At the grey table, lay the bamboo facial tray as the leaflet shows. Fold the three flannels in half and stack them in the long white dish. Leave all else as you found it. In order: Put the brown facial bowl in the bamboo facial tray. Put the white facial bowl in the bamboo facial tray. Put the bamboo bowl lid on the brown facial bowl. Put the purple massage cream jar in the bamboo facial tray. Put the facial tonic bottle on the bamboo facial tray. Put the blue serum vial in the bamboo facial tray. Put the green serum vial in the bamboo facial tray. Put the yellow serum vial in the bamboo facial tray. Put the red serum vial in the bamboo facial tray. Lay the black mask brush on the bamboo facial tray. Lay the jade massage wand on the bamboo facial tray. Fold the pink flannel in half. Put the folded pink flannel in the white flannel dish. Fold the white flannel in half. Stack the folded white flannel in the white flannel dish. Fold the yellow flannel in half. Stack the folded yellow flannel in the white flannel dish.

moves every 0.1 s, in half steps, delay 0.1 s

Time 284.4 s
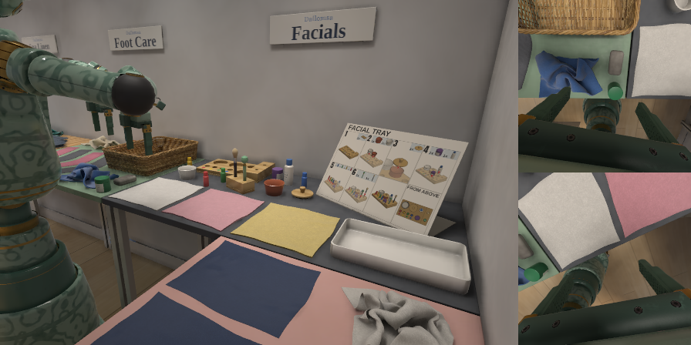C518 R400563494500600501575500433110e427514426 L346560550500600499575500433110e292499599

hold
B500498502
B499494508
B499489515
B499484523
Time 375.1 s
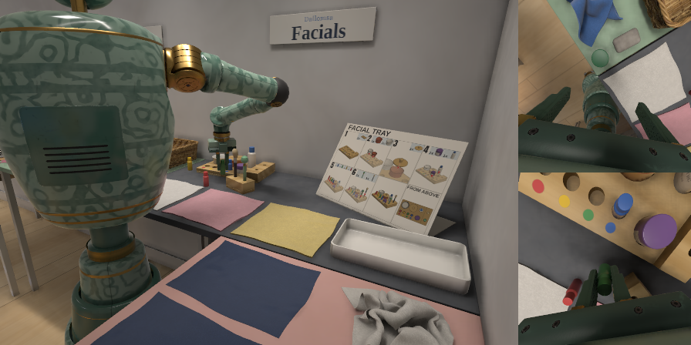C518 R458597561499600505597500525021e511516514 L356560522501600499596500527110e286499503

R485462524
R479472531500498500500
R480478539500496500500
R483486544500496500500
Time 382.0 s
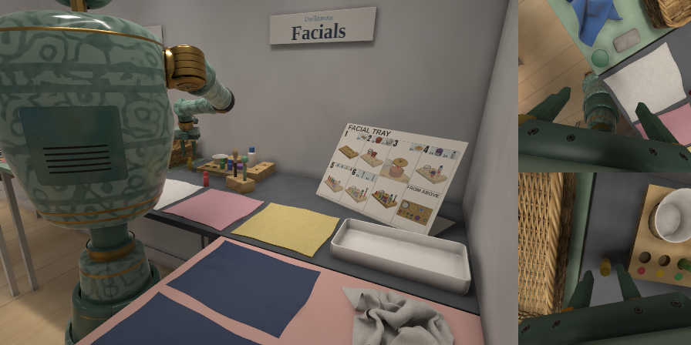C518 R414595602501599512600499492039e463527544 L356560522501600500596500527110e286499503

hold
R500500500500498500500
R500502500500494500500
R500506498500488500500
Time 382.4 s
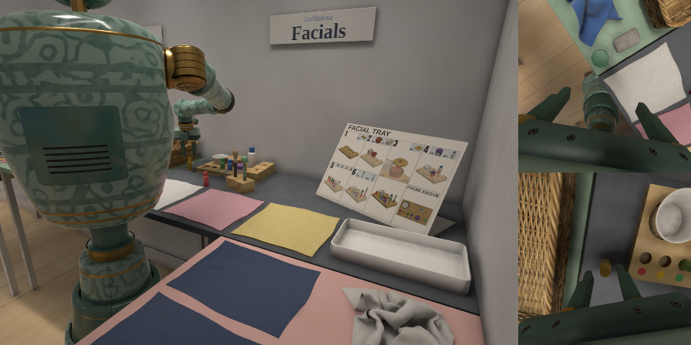C518 R414595602501599512600500494039e463527544 L356560522501600500596500527110e286499503

R500510498502484500500
R500512498502478500500
R500514498500472500500
R500516498500470502500
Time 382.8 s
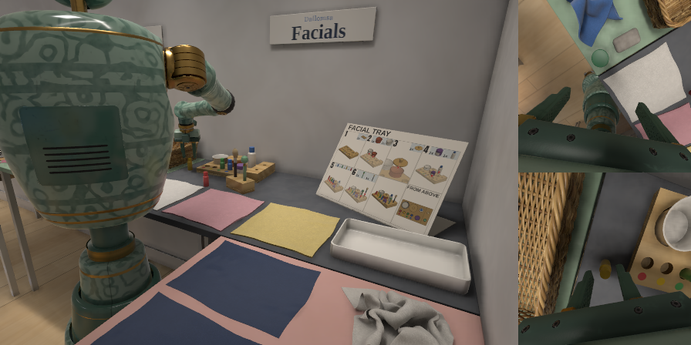C518 R414598602499599513600500508039e464529543 L356560522501600500596500527110e286499503

R500518498500472502500
R502522498500476500500
R500528498500478500500
R500526500
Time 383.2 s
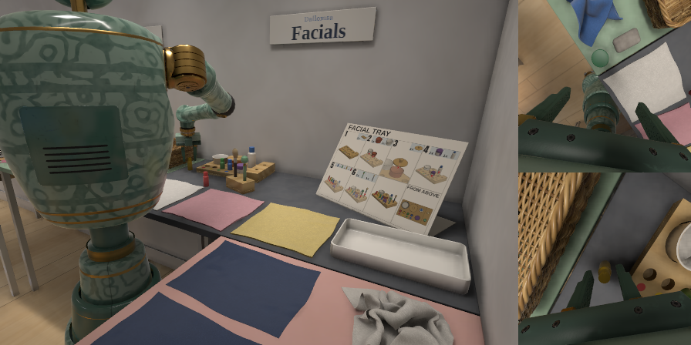C518 R414603601496599512596500529039e463531542 L356560522501600500596500527110e286499503

R500524498
R500516498
R500508500
R500502500
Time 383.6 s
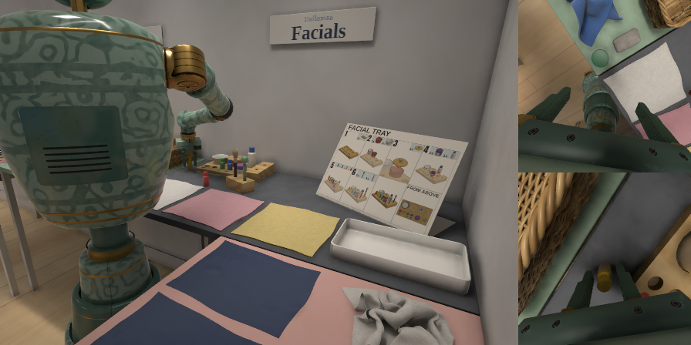C518 R414608601496599512595500532039e462533541 L356560522501600500596500527110e286499503

hold
R500500500500498500488
hold
hold
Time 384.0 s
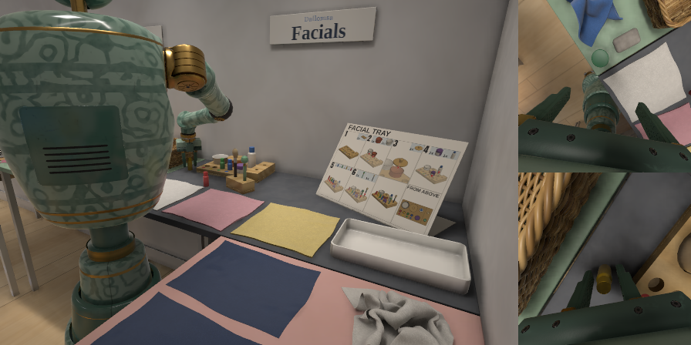C518 R414608601496599512595500532026e461533541 L356560522501600500596500527110e286499503

hold
R502498498500500500489
hold
hold
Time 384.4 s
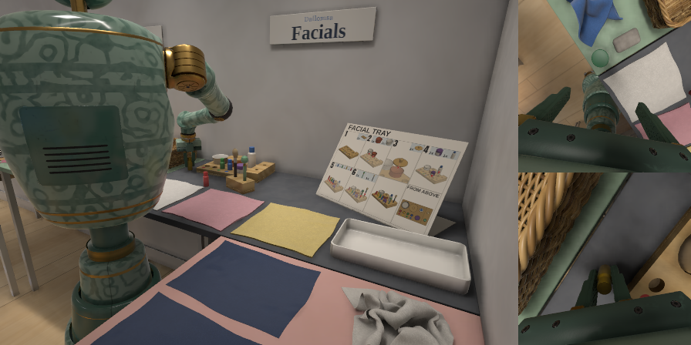C518 R414608601496599512595500532021e462533541 L356560522501600500596500527110e286499503

hold
R500500500500500500494
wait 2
R500496498
R500492498
R500484500
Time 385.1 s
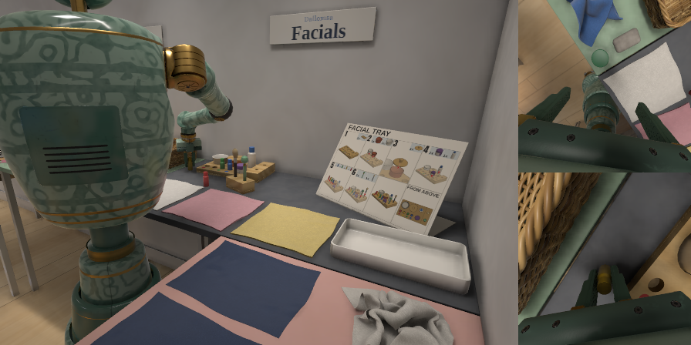C518 R414608601496599512595500532021e462533541 L356560522501600499596500527110e286499503

R500478500
R500472500
R502464498e515478506
R509460495
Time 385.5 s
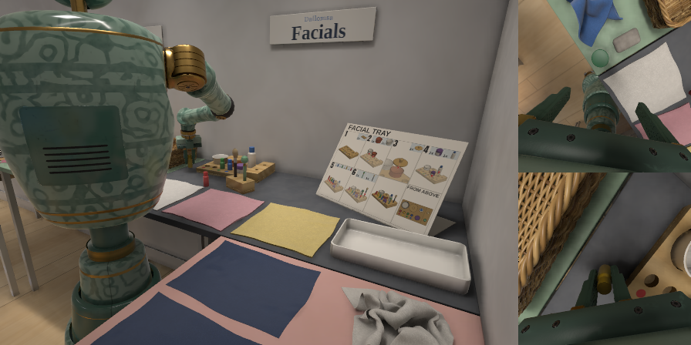C518 R414602601495599512595500532021e464530542 L356560522501600499596500527110e286499503

R519456494
R529464492500498500500
R537470492
R541478489498498498500
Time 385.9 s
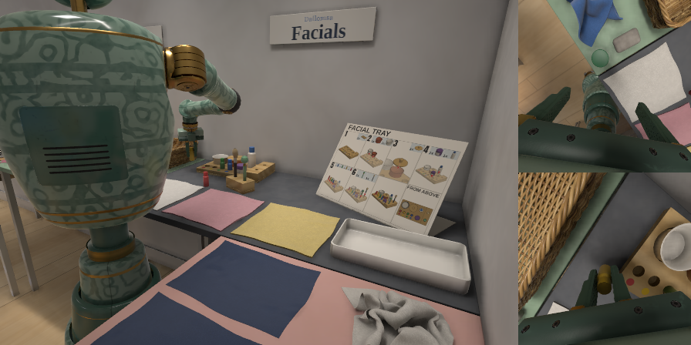C518 R419594600496599512594500533021e473526541 L356560522501600499596500527110e286499503

R545484489498496498500
R547490488500496500500
R549492490
R549494490500498500500
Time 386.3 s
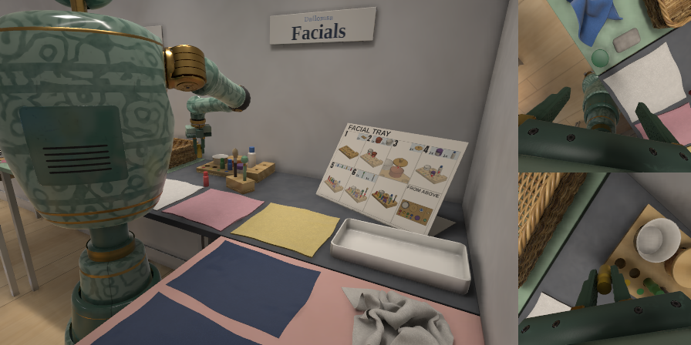C518 R429591598496599512594500535021e482524538 L356560522501600499596500527110e286499503

R549498488500496500500
R547504488
R545510489498498500500
R533518492
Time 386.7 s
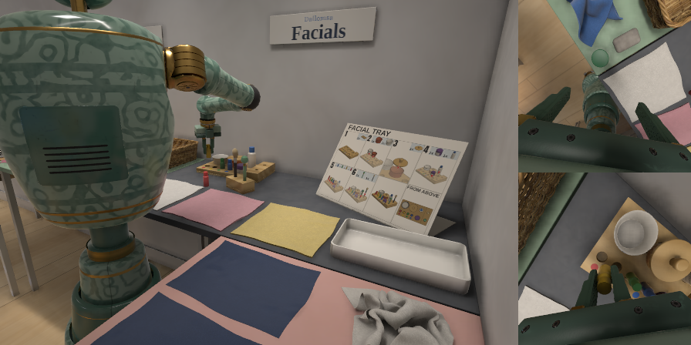C518 R440591596496599512593500537021e489523534 L356560522501600499596500527110e286499503

R522524495
R510524497
R504520500502500498500
R502514498
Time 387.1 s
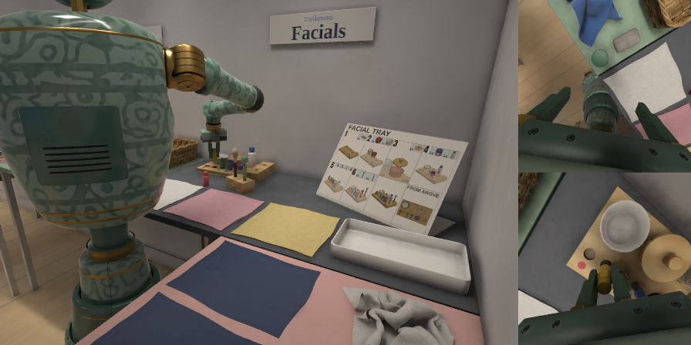C518 R444597595496599511593500538021e490525532 L356560522501600499596500527110e286499503

R500508498
hold
hold
hold
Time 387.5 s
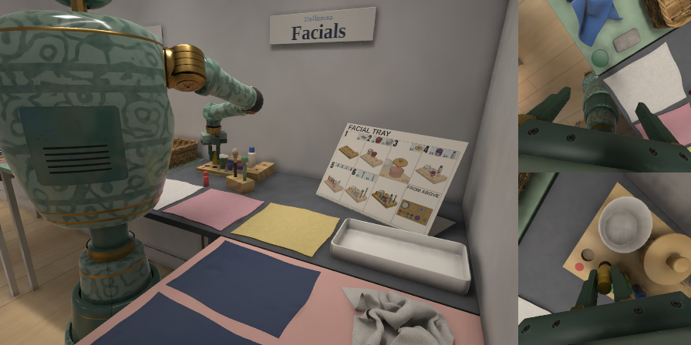C518 R444598595496599512593499538021e490526532 L356560522501600500596500527110e286499503

R500502500
R500506500
R498508500
R500510500
R500510500
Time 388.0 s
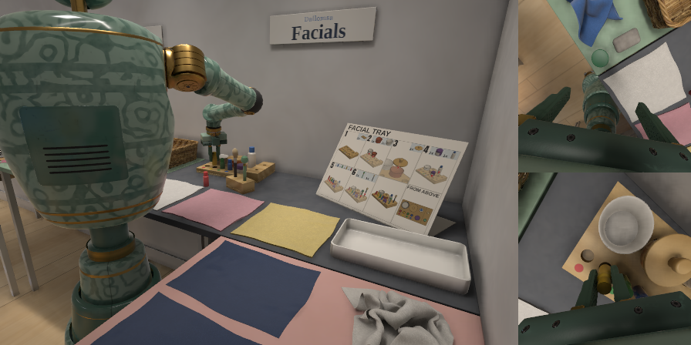C518 R444600595496599512593499538021e489526533 L356560522501600500596500527110e286499503

R500510500
R500508500
R500506500
R500504498
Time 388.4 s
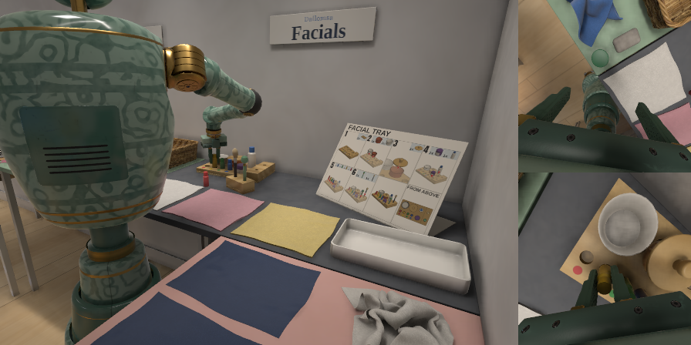C518 R444602595496599512593499538021e488527533 L356560522501600500596500527110e286499503

R500504498
R500506500
R500506500
R500508500
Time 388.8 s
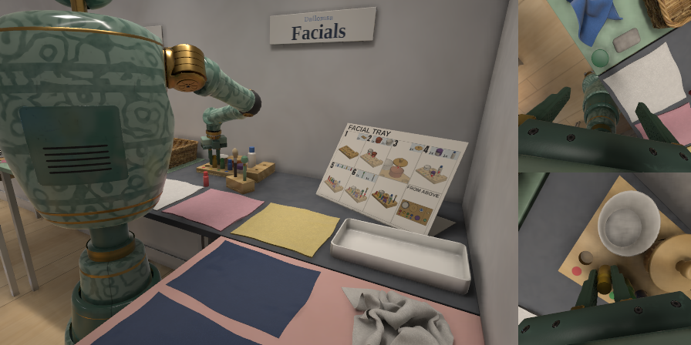C518 R444604595496599512593499538021e488528533 L356560522501600500596500527110e286499503

R500508498
R500504498
R500502500
R500502500
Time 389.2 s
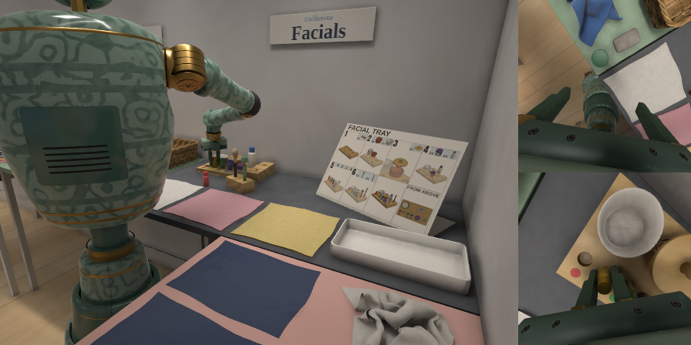C518 R444605595496599512593499538021e488529532 L356560522501600500596500527110e286499503

R500504498
hold
R500498500
hold
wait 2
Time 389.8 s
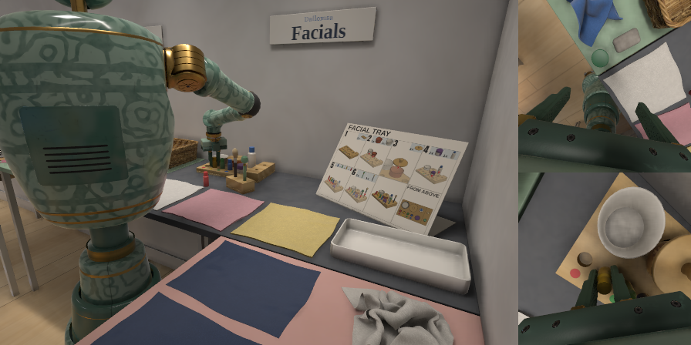C518 R444606595496599512593499538021e487529533 L356560522501600500596500527110e286499503

hold
hold
R500500500500500500510
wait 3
R502498498
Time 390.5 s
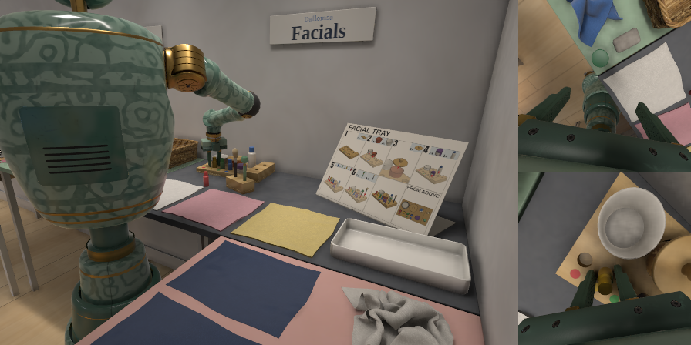C518 R444606596496599512593499538031e487529533 L356560522501600500596500527110e286499503

hold
hold
hold
R500492498
R500484498
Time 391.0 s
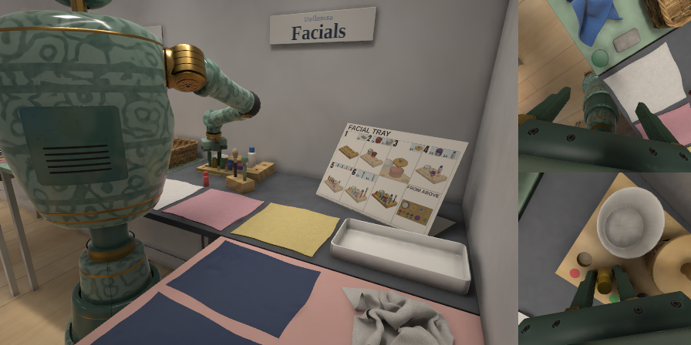C518 R444605595496599512593499538031e488529532 L356560522501600499596500527110e286499503

R500470500
R498456498
R499440490
R499434478
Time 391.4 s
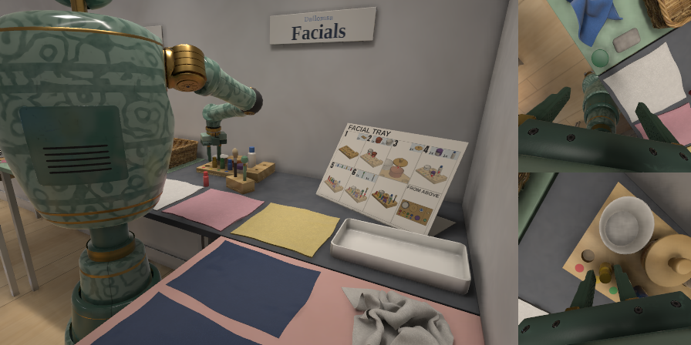C518 R444596594496599512593499538031e491525532 L356560522501600499596500527110e286499503

R499442460498502500500
R499456440496506500503
R497472428496506500500
R497486422494506499503
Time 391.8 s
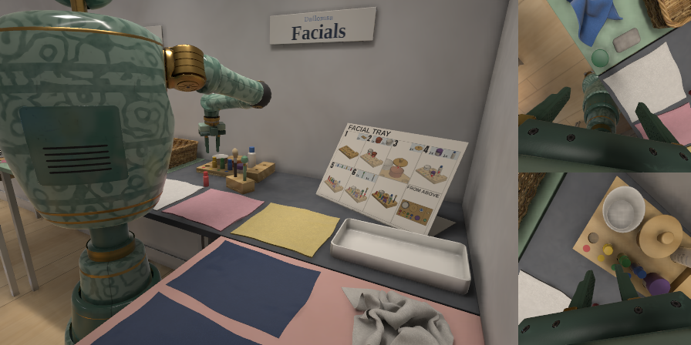C518 R444585583496599511594500535034e499519528 L356560522501600499596500527110e286499503

R496498420494508499500
R496504420496508500500
R496508420496506500500
R496514420496504500500
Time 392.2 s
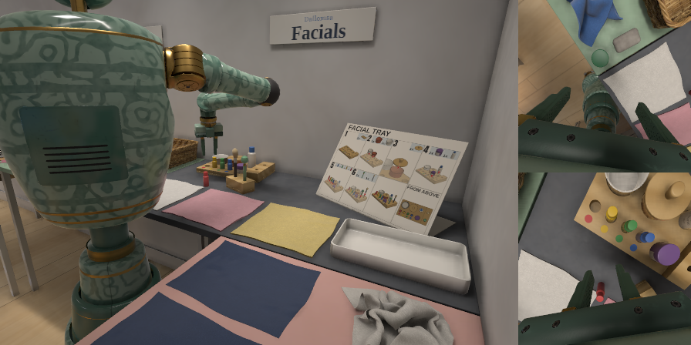C518 R443586568497600509595500530038e504517523 L356560522501600499596500527110e286499503

R497520422496504500500
R497526426496504498503
R497528442
R497528462
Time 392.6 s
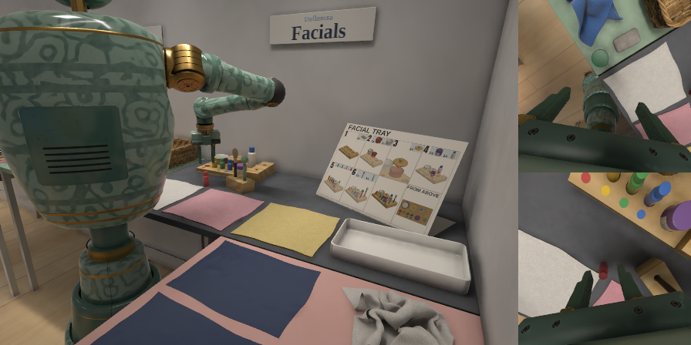C518 R443591550498600507596500527041e508518518 L356560522501600499596500527110e286499503

R499524478
R499518490
hold
hold
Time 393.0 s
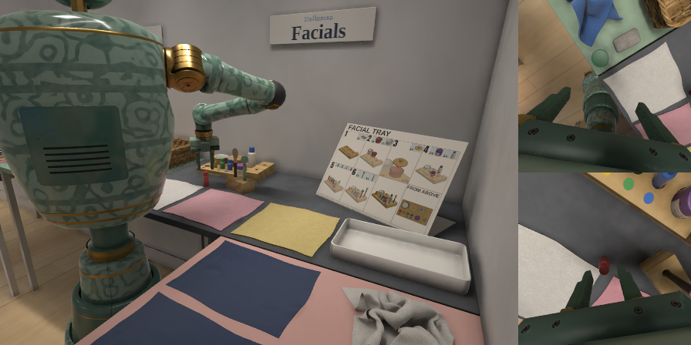C518 R443595547498600507596500527041e508519517 L356560522501600500596500527110e286499503

hold
R502504500
R500508500
R500516500
R500524500
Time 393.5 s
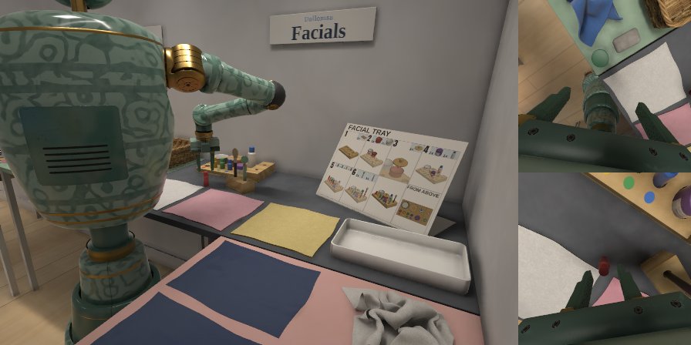C518 R443597548498600507596500527041e508520517 L356560522501600500596500527110e286499503

R500532500
R500538500
R500536500
R500528498
